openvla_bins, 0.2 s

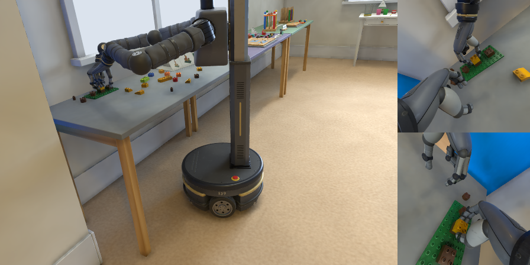R -578 -269 1673, 7 90 43, -47 41 -78, 26, tips 15 25 124, 23 66 125, 7 66 125, -10 42 56, -22 41 51. L -498 -254 1541, 6 90 44, 88 16 -44, 46, tips 15 -16 124, 24 -77 126, 7 -77 125, -10 -40 66, -22 -39 60. Base. Camera 1266, -6 -89 -44

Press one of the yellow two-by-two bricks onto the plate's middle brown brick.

127 124 127 128 128 128 71 127 114 132 129 136 130 128 136 131 128 128 128 128 128 128 128 128 128 128 128 128 121 128 128 128 128 128 128 128 128 128 128 128 128 128 128 128 128 128 128
